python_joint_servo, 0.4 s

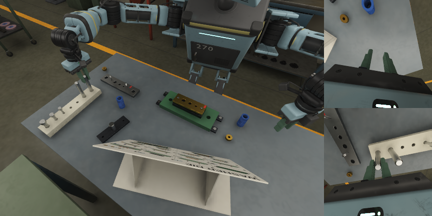R joints 139 62 -108 68 -82 93 -75, 550 -538 111, 0 -1 -100, 98 -18 0, 17. L joints 135 58 -95 100 -80 96 -100, 512 331 132, 0 0 -100, -61 79 -1, 31. Torso joints 377. Base. Camera 961 49 650, -56 -25 -79, -38 93 -2
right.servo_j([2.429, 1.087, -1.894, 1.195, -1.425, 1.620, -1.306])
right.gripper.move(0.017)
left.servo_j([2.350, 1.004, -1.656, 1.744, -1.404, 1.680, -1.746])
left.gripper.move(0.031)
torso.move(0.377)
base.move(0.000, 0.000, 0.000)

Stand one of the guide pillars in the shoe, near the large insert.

right.servo_j([2.535, 1.069, -1.901, 1.240, -1.400, 1.708, -1.246])
right.gripper.move(0.000)
left.servo_j([2.352, 1.006, -1.655, 1.745, -1.404, 1.681, -1.747])
